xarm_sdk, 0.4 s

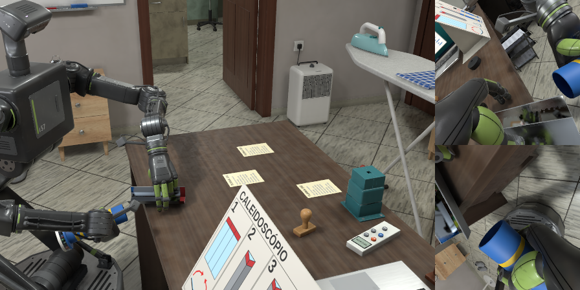R 351 -165 -10, -64 77 -3, 24 16 -96, 14, tips 16 32 122, 21 62 123, 4 61 122, -12 59 119, -28 72 108. L 506 -96 24, 1 1 -100, -55 84 0, 66, tips 15 -7 126, 24 -88 126, 6 -88 126, -10 -41 66, -21 -39 59. Base. Camera 991 -1218 796, -23 87 -44, 97 26 0
right.set_servo_cartesian([351.5, -164.7, -9.9, -91.8, -16.5, 40.2])
right.set_gripper_position(126)
right.move_thumb(15.9, 32.3, 121.9)
right.move_index(20.8, 61.8, 123.1)
right.move_middle(3.8, 61.2, 122.3)
right.move_ring(-12.2, 58.8, 119.0)
right.move_little(-27.7, 72.1, 108.5)
left.set_servo_cartesian([505.7, -96.4, 24.0, 179.7, 0.6, -146.6])
left.set_gripper_position(583)
left.move_thumb(14.8, -7.2, 125.8)
left.move_index(24.0, -88.2, 126.3)
left.move_middle(6.4, -87.8, 125.9)
left.move_ring(-9.5, -40.5, 66.2)
left.move_little(-21.1, -39.1, 59.3)
base.move(0.0, 0.0, 0.0)

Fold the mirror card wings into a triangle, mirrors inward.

right.set_servo_cartesian([351.5, -164.8, -9.8, -91.9, -16.3, 40.2])
right.set_gripper_position(0)
right.move_thumb(19.9, 52.3, 115.9)
right.move_index(20.2, 50.8, 120.2)
right.move_ring(-12.2, 57.8, 119.0)
right.move_little(-27.7, 70.1, 108.5)
left.set_servo_cartesian([510.2, -103.6, 38.4, 179.7, 0.6, -146.6])
left.set_gripper_position(812)
left.move_thumb(15.0, 6.6, 124.5)
left.move_index(23.3, -99.7, 125.1)
left.move_middle(6.4, -99.4, 124.8)
left.move_ring(-9.6, -40.6, 66.5)
left.move_little(-20.6, -39.2, 58.5)
base.move(0.1, -0.2, 0.0)
